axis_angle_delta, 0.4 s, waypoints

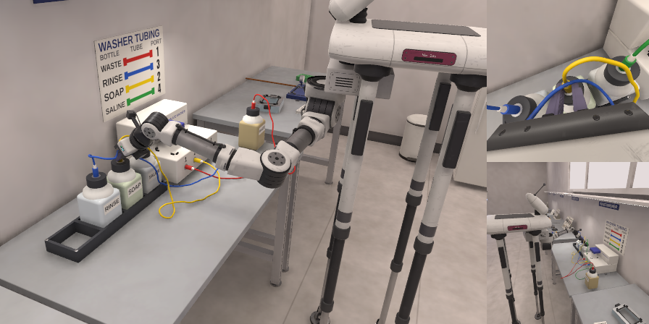R 850 302 205, 70 -26 -67, -34 -94 0, 16. Base. Camera 183 1409 823, 20 -87 -45, -97 -25 4

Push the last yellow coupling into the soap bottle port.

position: 0.0 0.0 -0.2; rotation: 0.17 0.99 0.01 0.5; gripper: 0.0
base: 0.0 0.0 0.0
